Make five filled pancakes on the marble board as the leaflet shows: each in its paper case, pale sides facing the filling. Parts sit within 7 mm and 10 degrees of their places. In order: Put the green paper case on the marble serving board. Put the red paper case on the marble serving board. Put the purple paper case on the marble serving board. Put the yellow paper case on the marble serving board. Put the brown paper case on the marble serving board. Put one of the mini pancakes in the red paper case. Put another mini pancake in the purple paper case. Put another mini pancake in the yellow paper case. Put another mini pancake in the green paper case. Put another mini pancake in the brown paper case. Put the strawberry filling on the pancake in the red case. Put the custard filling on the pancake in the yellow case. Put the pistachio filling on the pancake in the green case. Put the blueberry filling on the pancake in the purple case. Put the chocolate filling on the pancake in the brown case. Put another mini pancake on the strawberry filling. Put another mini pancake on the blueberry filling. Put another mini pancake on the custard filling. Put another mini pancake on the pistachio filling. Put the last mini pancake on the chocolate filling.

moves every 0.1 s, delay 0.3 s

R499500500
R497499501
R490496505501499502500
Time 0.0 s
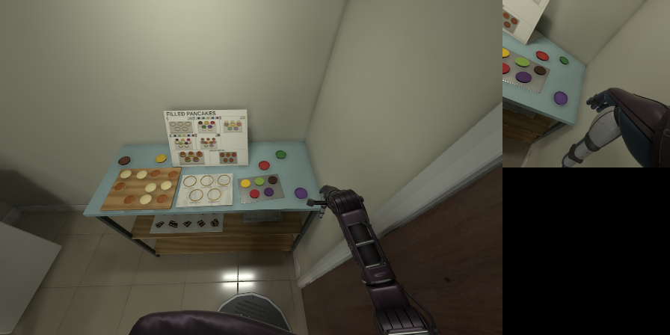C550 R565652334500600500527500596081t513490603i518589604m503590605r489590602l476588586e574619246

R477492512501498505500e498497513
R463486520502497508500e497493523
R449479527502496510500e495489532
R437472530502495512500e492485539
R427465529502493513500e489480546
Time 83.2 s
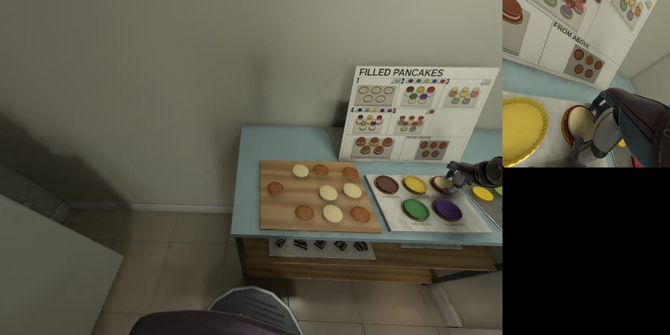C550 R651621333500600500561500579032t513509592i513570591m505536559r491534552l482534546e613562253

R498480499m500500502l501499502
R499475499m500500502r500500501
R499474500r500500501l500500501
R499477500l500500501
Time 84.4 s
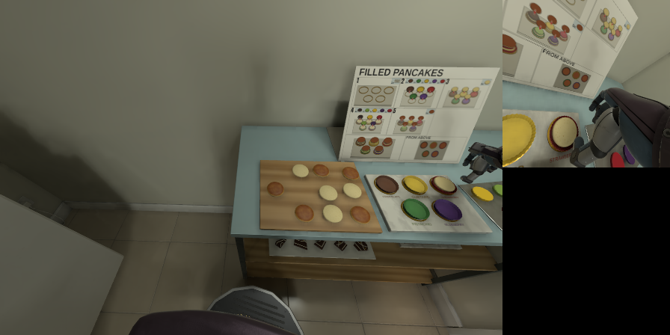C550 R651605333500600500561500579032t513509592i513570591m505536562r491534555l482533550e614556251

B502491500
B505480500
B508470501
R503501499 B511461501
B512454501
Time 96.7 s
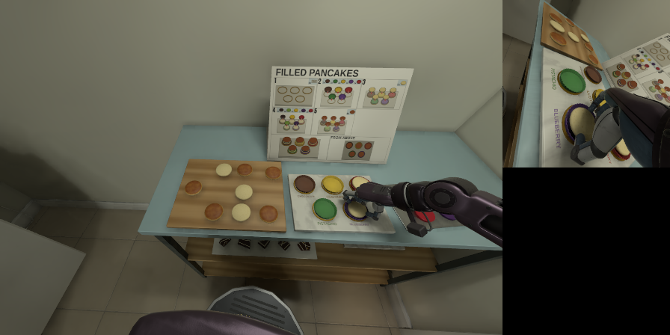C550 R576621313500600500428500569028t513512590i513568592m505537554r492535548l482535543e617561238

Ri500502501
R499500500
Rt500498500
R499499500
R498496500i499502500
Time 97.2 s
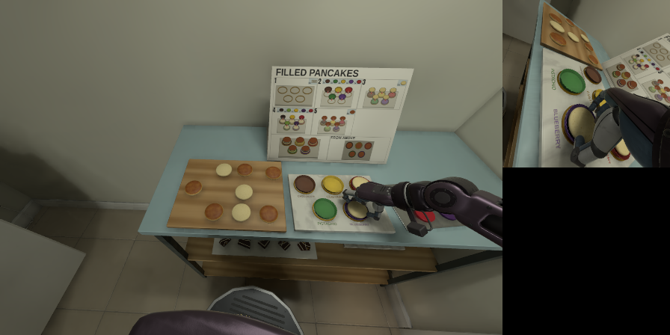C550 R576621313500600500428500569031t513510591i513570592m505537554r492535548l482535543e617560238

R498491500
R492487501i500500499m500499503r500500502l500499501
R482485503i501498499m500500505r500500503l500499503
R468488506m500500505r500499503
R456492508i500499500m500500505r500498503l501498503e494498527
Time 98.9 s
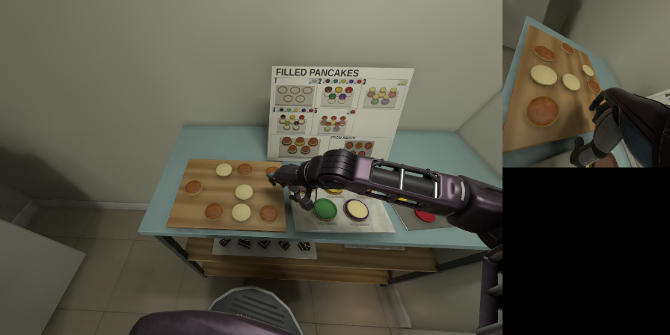C550 R520614323500600500428500569033t513508591i513570592m505537562r492534555l482533550e597565278

R471509504
R482510503
R491509501
R496506500
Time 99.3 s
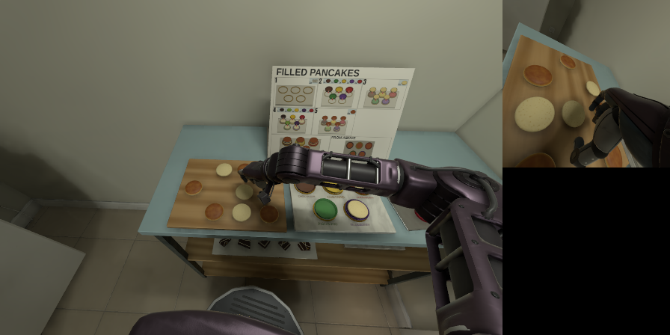C550 R501616326500600500428500569033t513508591i513570592m505537562r492534555l482533550e582567290

hold
R499501499
hold
hold
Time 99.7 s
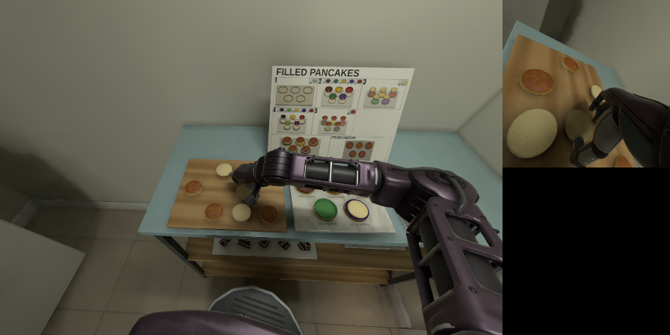C550 R496619327500600500428500569033t513508591i513570592m505537562r492534555l482533550e577571292

hold
R499503500
R499506500
R499509499
R499508499
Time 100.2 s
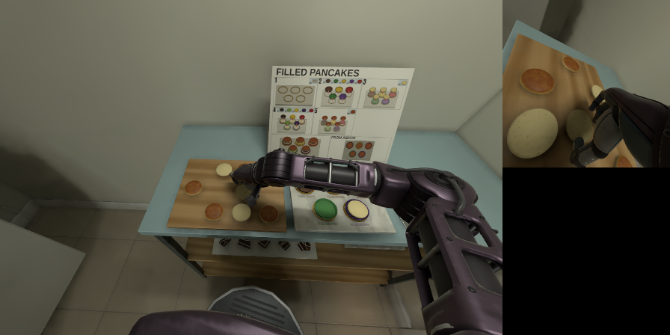C550 R496620327500600500428500569033t513508591i513570592m505537562r492534555l482533550e577571292

R499506500
R499504500
hold
hold
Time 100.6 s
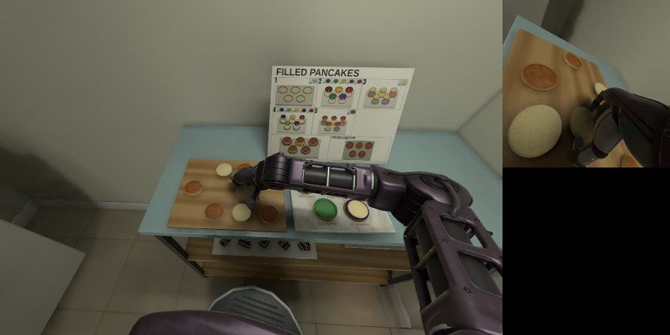C550 R496623327500600500428500569033t513508591i513570592m505537562r492534555l482533550e577573291

Rt499501500
hold
hold
Rt500503500i500497500
Rt501506499i501494499m500500497r499500498l500500498
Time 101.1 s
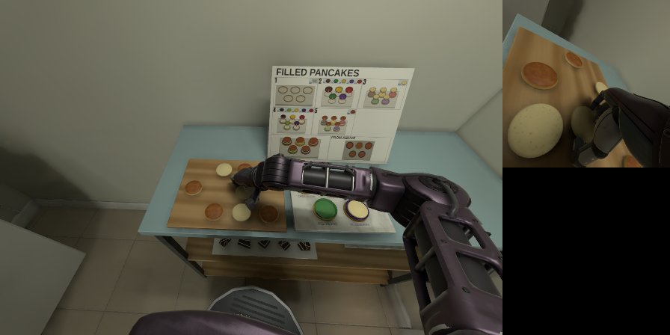C550 R496624327500600500428500569032t513509591i513570592m505537562r492534555l482533550e577573291

Ri501494499
Rt501506499i501493499r500500497
Rm500500497l501500498
Rr500500498
Rm500500497r500500498l501501498
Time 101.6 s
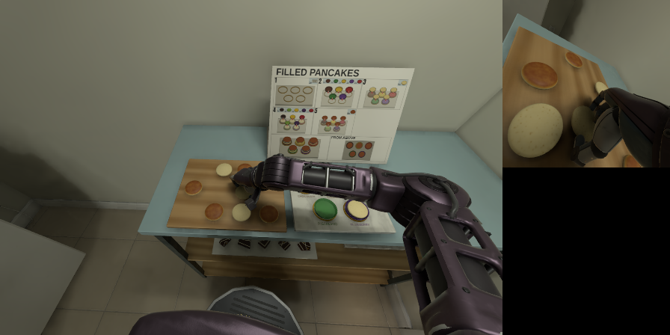C550 R496624327500600500428500569029t513512591i513569591m505537560r491534553l482533548e577573291

hold
R499499499m500500498r500500498l500500498
R499498499
R499496500t500505499i501494498m500500498r500500498l500500498
R499494500
R499492499
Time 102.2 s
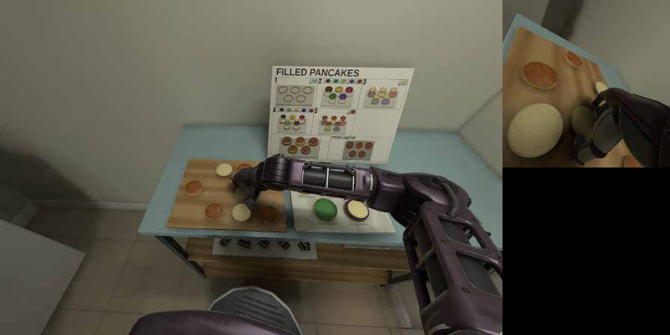C550 R496624327500600500428500569027t514512591i513567592m505537556r492534550l483534546e577573291

R499491499t500505499i500495499m500501498r500501499l500501499
R499492499
hold
hold
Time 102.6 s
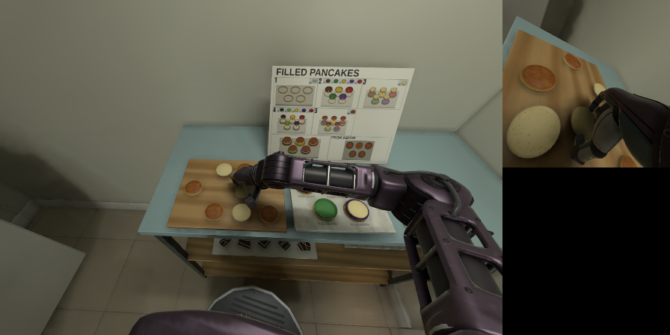C550 R496622327500600500428500569026t513513591i513566591m505537554r492534549l482534544e577572292

Rr499501499
hold
R500499500
R504494500
R510488501
R523486502e520484492
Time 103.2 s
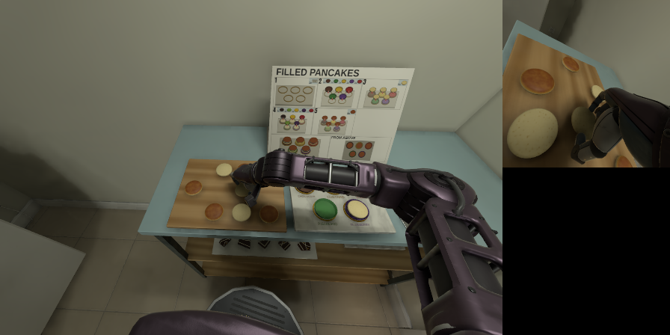C550 R496620327500600500428500569026t513514590i513566591m505538552r491535547l482535543e577571292

R536487503
R547493504
R554497505
R557499505
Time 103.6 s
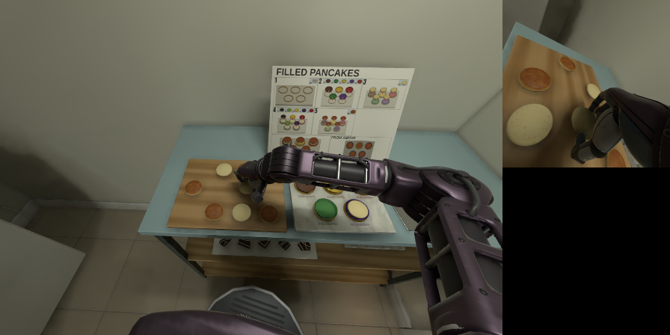C550 R501616327500600500428500569025t513514590i513566591m505538552r491536547l482535543e582568290

R558500505
R557500505
R557500506
R557500506
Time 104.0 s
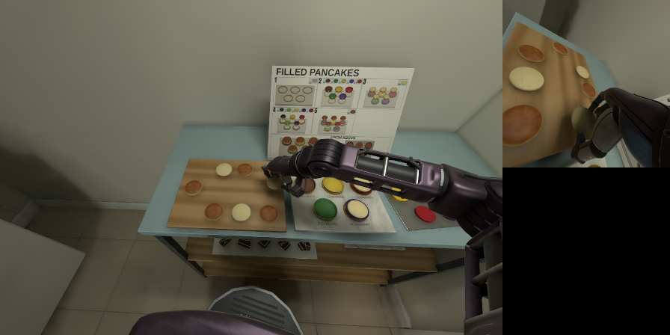C550 R522614330500600500428499569025t513514590i513566591m505538552r491536547l482535543e596563279

R557501505e516495475
R549503504e512498479
R539506503e507500487
R525511502
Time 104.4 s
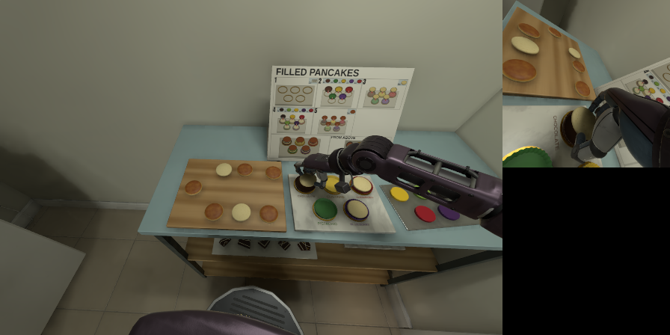C550 R546614332499600500428499569025t513514590i513566591m505538552r491536547l482535543e607561267

R515513502
R506511501
R501509500
R498506499
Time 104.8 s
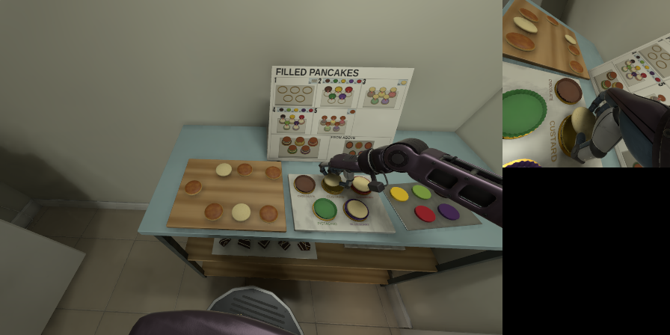C550 R563617334499600500428499569025t513514590i513566591m505538552r491536547l482535543e610561261

R498503499
hold
R499500500
hold
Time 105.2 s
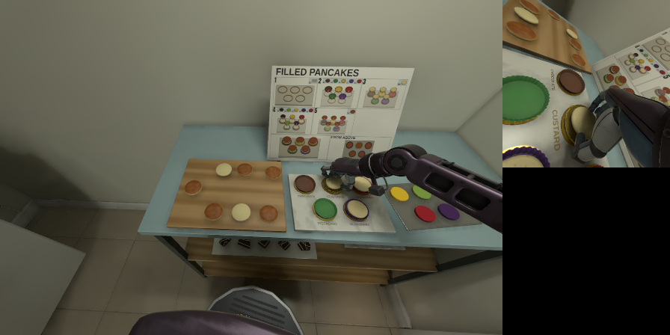C550 R565621334500600500428500569025t513514590i513566591m505538552r491536547l482535543e610563260

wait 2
Rt500502500i500497500
Rt501500500i500499500
R499499499t499498500i500502500
Rt498496501i500504500
Rt498497501
Rt500498500
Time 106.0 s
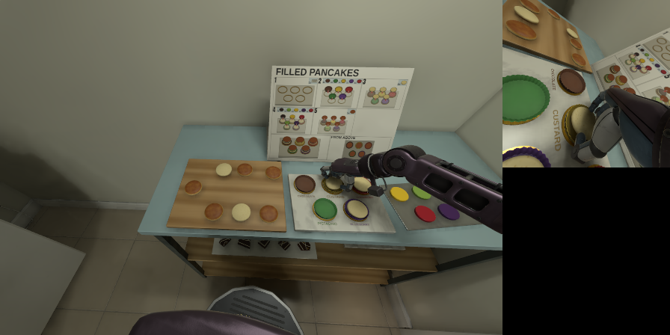C550 R565621334500600500428500569025t513514590i513566591m505538552r491536547l482535543e610563260

Rt500498500
Ri499501500
Rt501499501
hold
hold
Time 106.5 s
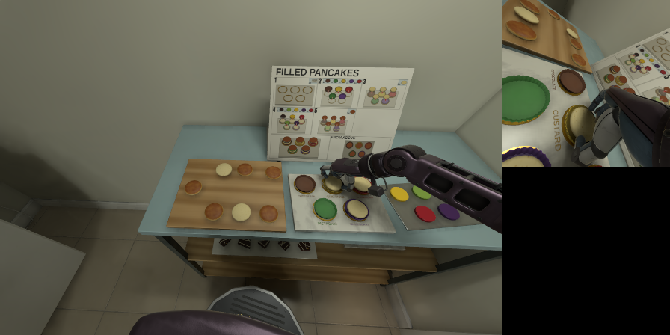C550 R565621334500600500428500569031t512510591i513569591m505538552r491536547l482535543e610563260

Rt501499500
R499499500
R499498500
R498495499
R498491499m500499504r500500502l500500502
R492487497500499500500m500498506r500499503l500499503
R481485494500498500500i500500501m500498506r501498504l501498503
R467487489500497500500m500500505r500499504l500499504
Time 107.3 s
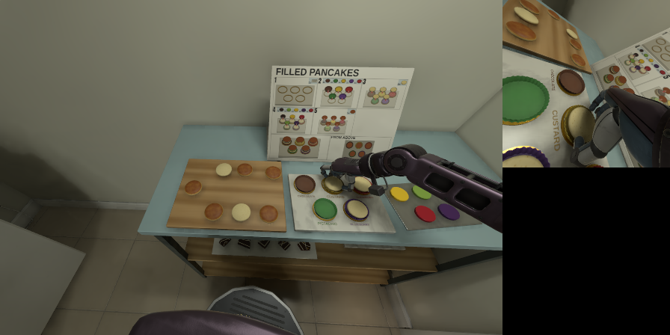C550 R565620334500600500428500569032t513509591i513570591m505538552r491536547l482535543e610563260

R454492485500496500500m500501504r500500503
R446496483500496500500r500500503l500500503
R445499482500496500500
R444499481500495500500m500500501r500500502e486501522
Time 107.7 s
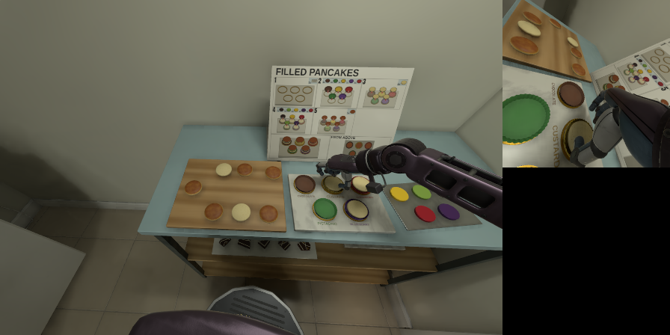C550 R558615332500600500426500568031t513509591i513570592m505536559r492534551l482533547e610561261

R444500481500495500500e483502525
R444500482500495500500r500500501
R444500481500495501500
R444499481500495501500
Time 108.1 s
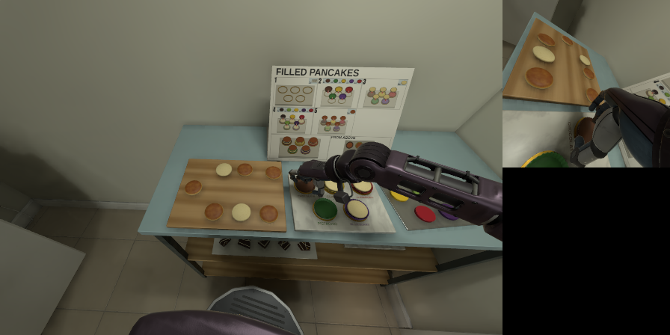C550 R536614324500600500422500563032t513509591i513570592m505537562r492534554l482533549e605561268

R444500481500496500500
R449503484500496500500
R458507486500497500500
R471509490500497500500
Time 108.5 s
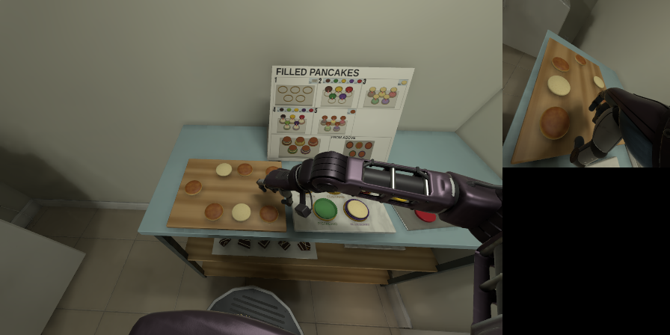C550 R514614317500600500418500557032t513509591i513570592m505537562r492534555l482533550e595564280

R482511493
R490509497
R495506498
R498503499
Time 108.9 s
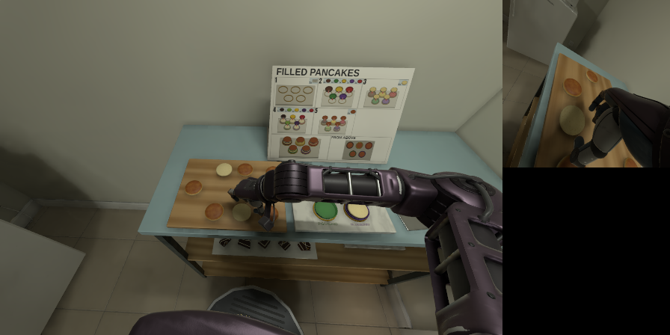C550 R497617311500600500415500553032t513509591i513570592m505537562r492534555l482533550e583570289

hold
hold
R500500500
hold
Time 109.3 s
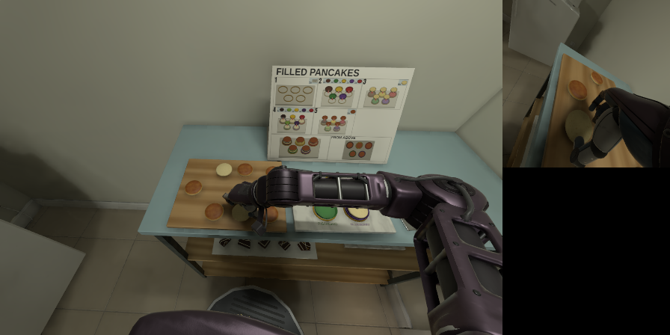C550 R494619310500600500415500553032t513509591i513570592m505537562r492534555l482533550e581572290

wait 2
R499503500
R499506500
R499508499e500502499
R499508499
R499507500
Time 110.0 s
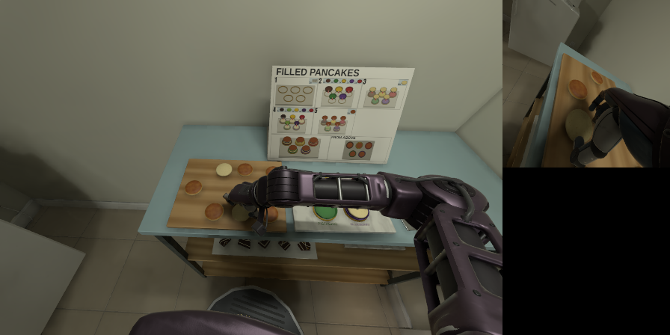C550 R494620310500600500415500553032t513509591i513570592m505537562r492534555l482533550e581573289

R499504500
R499502500t499500500
hold
hold
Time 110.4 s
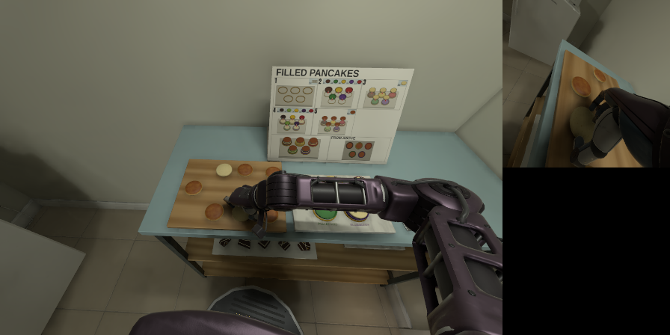C550 R494624310500600500415500553032t513509591i513570592m505537562r492534555l482533550e581574289

hold
Rt500502500i500497500
Rt501505500i501494499m500500498r500500498l500500498
Rt501506500m500500497l501500498
Rr500500497
Rt500506499i500495499m500500497l501501498
Rr500500498
Rm500500497r500500498l500500498
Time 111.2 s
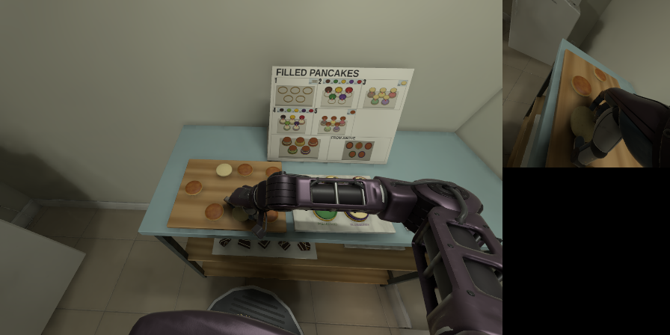C550 R494624310500600500415500553030t513510591i513568592m505537561r492534554l482533548e581574289

Rt501506499i501493499r500500498l500500498
hold
R499498499m500500498r500500498l500500498
R499496499
R499493500
R499492500t500506499m500501498r500501499l500501499
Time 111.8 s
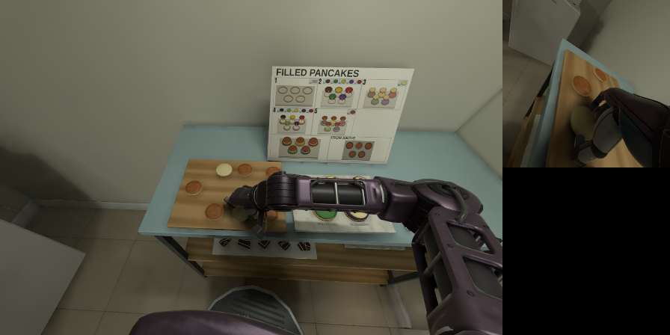C550 R494624310500600500415500553028t513512591i513568592m505537556r492534550l482534545e581574289

R499491500
R499493499
hold
Ri501494499r499501499l500501500
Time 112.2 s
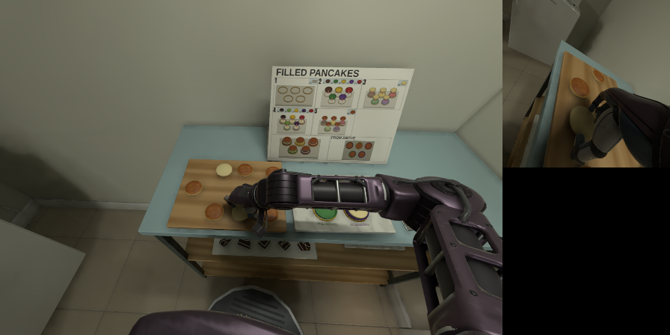C550 R494622310500600500415500553026t513513591i513566591m505537554r492534549l482534543e581573289

hold
hold
R502494500
R508488500
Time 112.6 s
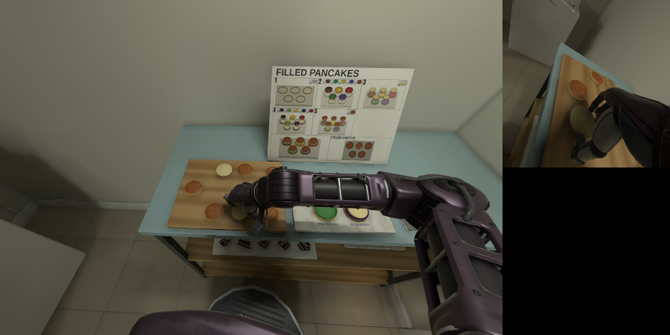C550 R494620310500600500415500553026t513513591i513566591m505538553r492535548l482535543e581572290

R519486501
R530489501t500504499i500496499
R541493502t500502499i500498499m500500501
R548497502t500502500m500499502r500500502l501499502
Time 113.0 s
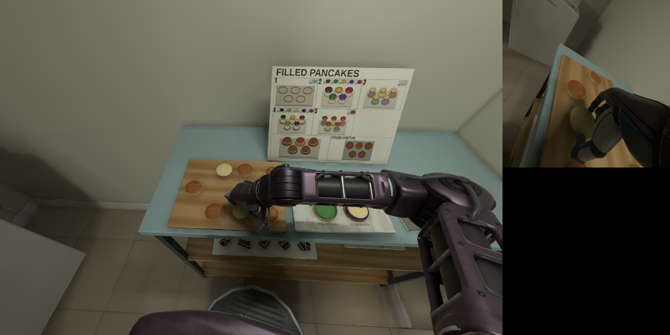C550 R496618310500600500415500553026t513513591i513565592m505538553r491535547l482535543e583570289

R550499502m500499503
R549499502e532487465
R549499502t500503499i500497499r500500501e529486464
R550500502i500496499e525487464
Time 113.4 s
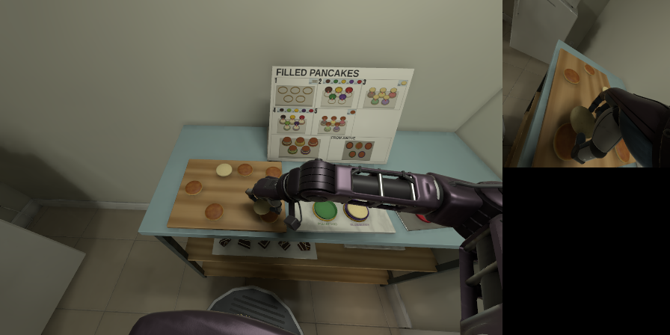C550 R512614311500600500415500553025t513514590i513566591m505537554r491535548l482535543e596565279

R550501502t500504499m500500499r500500499e521493464
R549501503t500505499i500495499m500501498l500500499e516495468
R543505502r500501498
R533508502m500501498l500501498
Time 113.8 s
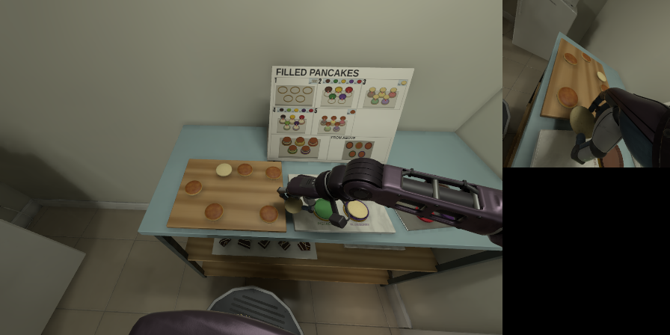C550 R533614312499600500415499553025t513514591i513566591m505537556r491535550l482534545e608560265

R521511501r500501498
R511512501
R504511500
R500509500
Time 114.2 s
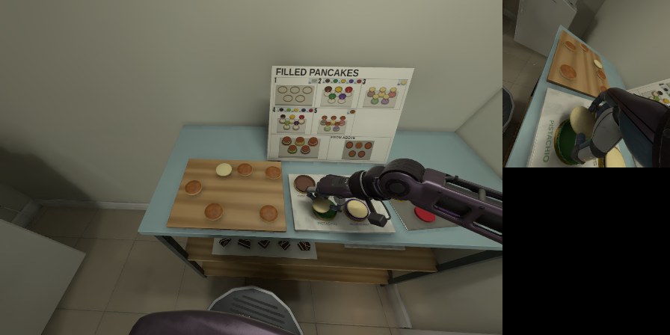C550 R551616313499600500415499553025t513514591i513566591m505538554r491536548l482535544e613559253

R499505500
R499503499
hold
hold
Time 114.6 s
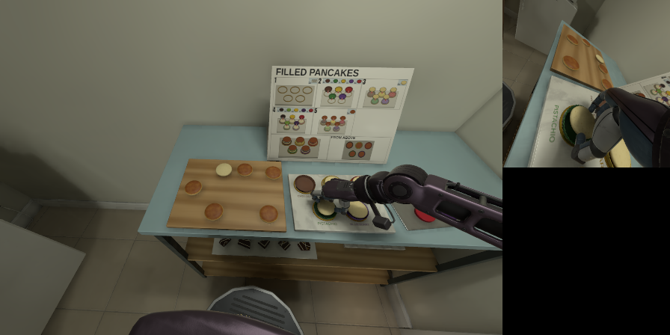C550 R554620314500600500415500553025t513514591i513565591m505538553r491536547l482535543e614561252

hold
hold
Rt500502500i500497500
Rt500499500i500499500
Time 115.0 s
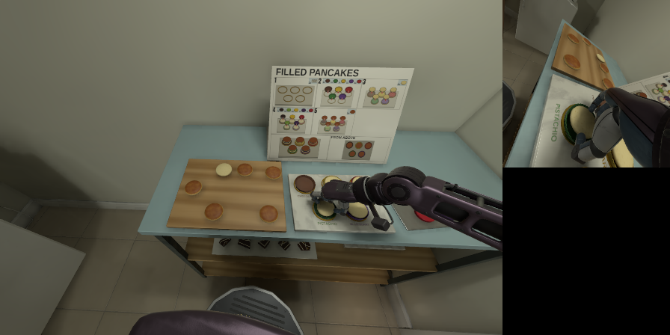C550 R554621313500600500415500553025t513514590i513565591m505538553r491536547l482535543e614561252

Rt500498500i500502500
Rt499496501i500504500
hold
Rt500498501
R499500500t500498501
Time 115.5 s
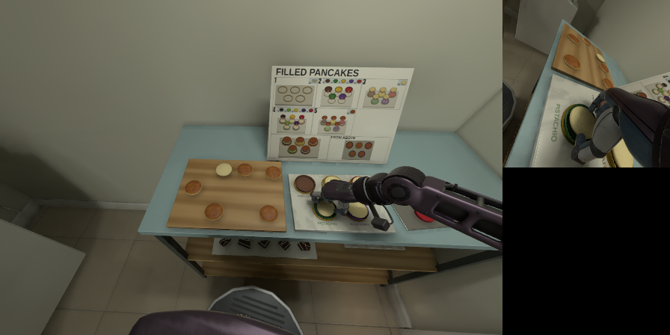C550 R554621313500600500415500553026t513513590i513566591m505538553r491536547l482535543e614561252

Ri499501500
hold
Rt500498500
hold
hold
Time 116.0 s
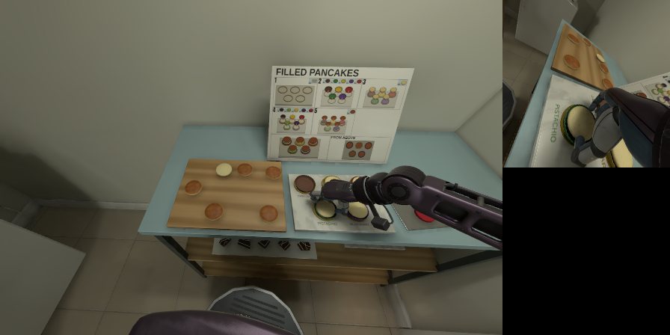C550 R554621314500600500415500553031t512510591i513569591m505538553r491536547l482535543e614561252

R499499500
R499498500
R499495500
R498491500m500499503r500498502l500499503
R492488503m500500505r500498503
R483486507m500500505r500498506l501498505
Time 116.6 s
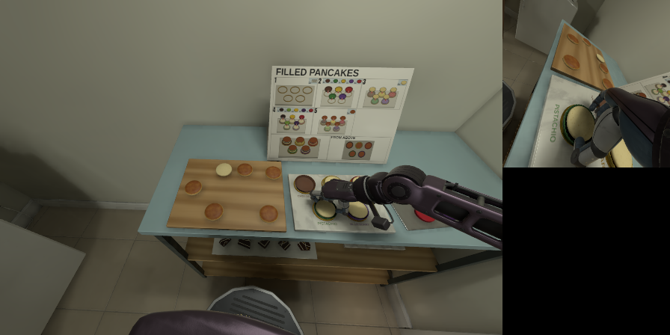C550 R554621314500600500415500553032t512509591i513570591m505538553r491536547l482535543e614561252

R470487513500501500500m500500505l500499503
R458492519m500499504l500500502e483497537
R451496523500501500500m500499503r500500502l500500501e476497545
R449498524r500500502l500500501e472502544
